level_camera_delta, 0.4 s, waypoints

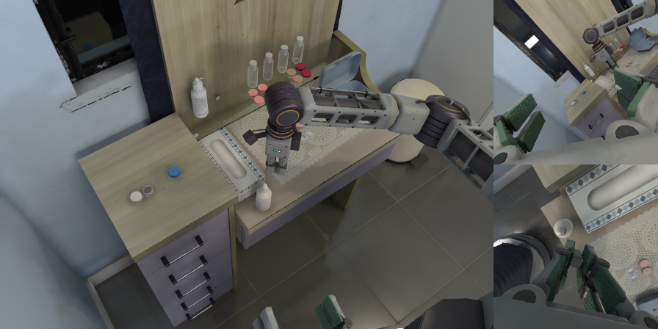R 82 929 605, 0 100 -1, 19 0 98, 15. L 81 714 188, -34 9 94, 87 42 27, 112. Camera 1089, 0 84 55, 100 -1 0

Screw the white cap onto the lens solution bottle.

R469500469500492500490 L500500500500500500500
